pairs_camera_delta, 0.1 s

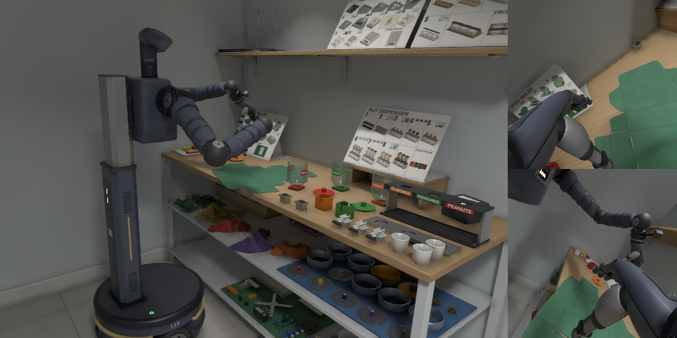R -63 -110 1794, -26 72 65, -40 -69 60, 96, tips 15 -12 123, 21 106 124, 4 106 125, -13 107 122, -28 104 102. L -28 -240 2091, -2 96 26, -78 15 -61, 96, tips 15 12 123, 21 -106 124, 4 -106 125, -13 -107 122, -28 -104 102. Base. Camera 1354, 2 -96 -26

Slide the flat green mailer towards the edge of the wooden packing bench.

R: position x=+0 y=+2 z=+1 thumb thumb_x=+0 thumb_y=+0 thumb_z=+0 index index_x=+0 index_y=+0 index_z=+0 middle middle_x=+0 middle_y=+0 middle_z=+0 ring ring_x=+0 ring_y=+0 ring_z=+0 | L: position x=+0 y=+3 z=+1 | base forward=+0 left=+0 turn_left=+0.0
